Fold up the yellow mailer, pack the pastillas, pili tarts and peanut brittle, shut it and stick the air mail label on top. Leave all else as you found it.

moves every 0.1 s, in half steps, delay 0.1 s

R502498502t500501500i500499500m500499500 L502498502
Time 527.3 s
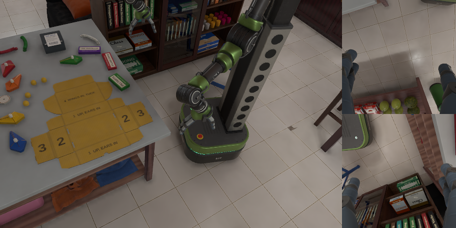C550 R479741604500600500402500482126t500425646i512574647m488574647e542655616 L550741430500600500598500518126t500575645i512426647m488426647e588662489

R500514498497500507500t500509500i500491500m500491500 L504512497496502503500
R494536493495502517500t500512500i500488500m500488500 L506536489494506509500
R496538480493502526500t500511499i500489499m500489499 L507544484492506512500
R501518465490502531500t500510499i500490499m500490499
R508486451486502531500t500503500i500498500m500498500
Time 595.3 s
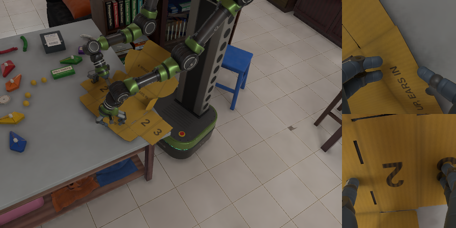C550 R431781524499600500427499569126t500424645i512575646m488575646e483722593 L453779458513599503403513478049t500535631i512469631m488469631e534704505

L516462519500510502500t500491497
Ri500494503m500492503 L510458508501514504500t500500499
L499458496501514504500t500504501
Rt500508503 L487478484
L476508474500500500500
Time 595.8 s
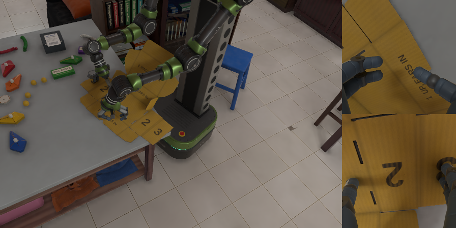C550 R431781524499600500427499568126t500424645i512574647m488574646e483722593 L455772460512599502402512485044t500530629i512469631m488469631e538708507

L472542473501492496500
Rt500508503 L470568474501486496500t500501500
Ri500494502 L478566480
Rm500491504 L485548489500492498500
Rt500509504
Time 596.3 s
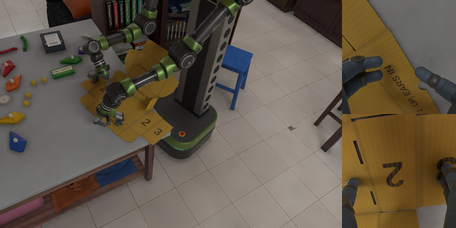C550 R431781524499600500427499568126t500424645i512574647m488574646e483722593 L450780455514599504403514480046t500532630i512469631m488469631e530700502

hold
Ri500494502
hold
Rm500491503
L502506500500498498500
L506514501501496494500
Rt500510504 L511518504
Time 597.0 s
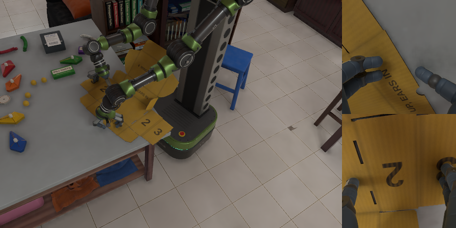C550 R431781524499600500427499569126t500424645i512574647m488574647e483722593 L449782455514599503403514479046t500532630i512469631m488469631e528698501

L512514508
L512510510
L513510512502500498500
L513508514
L513508514
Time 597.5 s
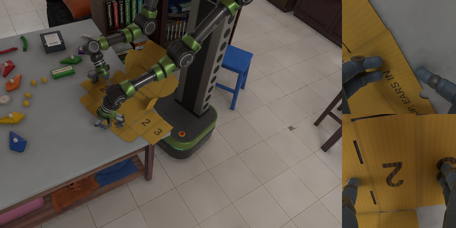C550 R431781524499600500427499568126t500424645i512574647m488574647e483722593 L451783456515599503404516477046t500532629i512469631m488469631e528698501

Rt500511504 L515508513
L513508514
L513508512
Rm500490503
hold
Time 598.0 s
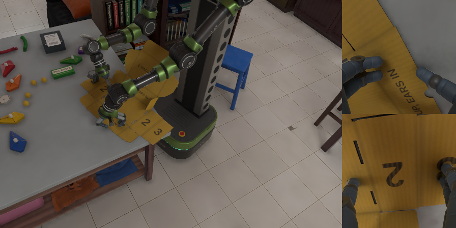C550 R431781524499600500427499569126t500425645i512574646m488575647e483722593 L453783457515599503404515477048t500534629i512469631m488469631e531702503

Lt500497501
L506508509
L506506509t500496500
Ri500493503 L506504509
L506502509t500495499
Rm500489504 L504500509t500494499
L504498509t500493499
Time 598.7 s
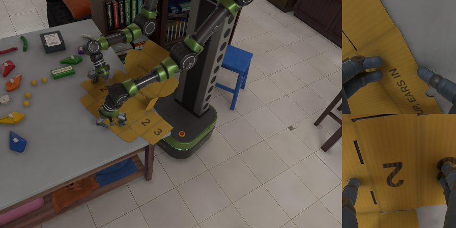C550 R431781524499600500427499568126t500425645i512575646m488575646e483722593 L453783457515599504404516477049t500535631i512469631m488469631e532702504

L504494509
L504492509502502498500t500492498
L504492509t500491497
Rm500488504 L504492509
Ri500492503 L504492509t500491497
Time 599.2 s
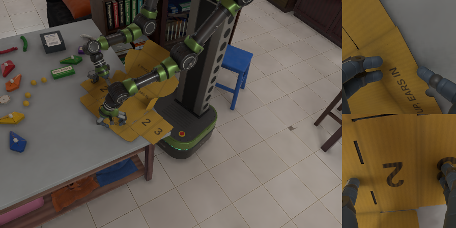C550 R431781524499600500427499568126t500425645i512575647m488575646e483722593 L453781458516599504404516477049t500535631i512469631m488469631e532703504

L504490509t500491497
L504488511
L504488511t500491497
Rt500511504 L506488511
L507486513
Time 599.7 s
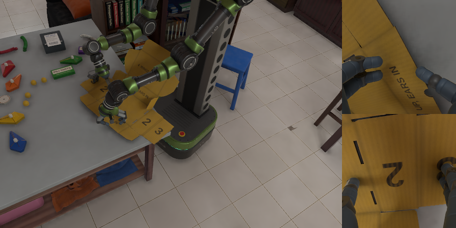C550 R431781524499600500426499568126t500425645i512574647m488575646e483722593 L454779458516599504404517477047t500533630i512469631m488469631e533704505

Rm500488504 L509484514
L506482511t500499499
Rm500488504 L506478507500506502500t500505501
L510474508500512502500t500506502
L507470503499514504500
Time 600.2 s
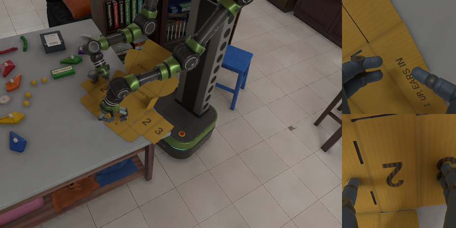C550 R431781524499600500426499568126t500425645i512574647m488574646e483722593 L455775460516599504404517478043t500529628i512469631m488469631e536707507

L496466493499514504500
Rt500512504 L486484480500506502500
Rm500487504 L476514474502498500500
L472546473501492496500
Ri500492502 L470570474501488496500
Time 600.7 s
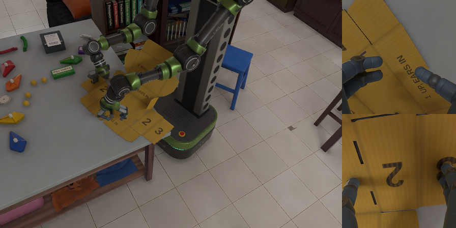C550 R431781524499600500426499568126t500425645i512574647m488574646e483722593 L454772458515599503403515483046t500532629i512469631m488469631e534704504

L478566480499488496500
L485546489
Rm500487505
Ri500492503
hold
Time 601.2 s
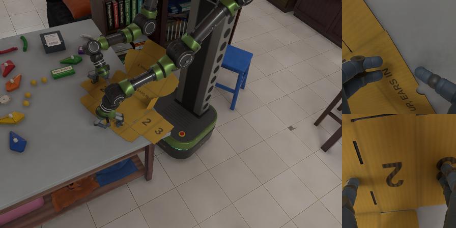C550 R431781524499600500426499568126t500424645i512574646m488574647e483722593 L451782455517598504404517478046t500532629i512469631m488469631e527697500

hold
L500502500
Rt500513505i500493503m500487504 L504510501501498496500
L509518504503496493500
L511516506
L509512506501498496500
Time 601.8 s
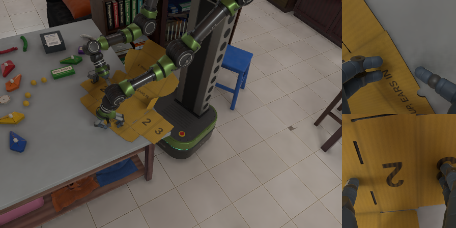C550 R431781524499600500426499568126t500425645i512573647m488574647e483722593 L451783455518598505405519477046t500532629i512469631m488469631e526696500

L510508508
L510508508
L510508510t500501501
Ri500494503 L510508510502500498500
Rt500513505 L510508510
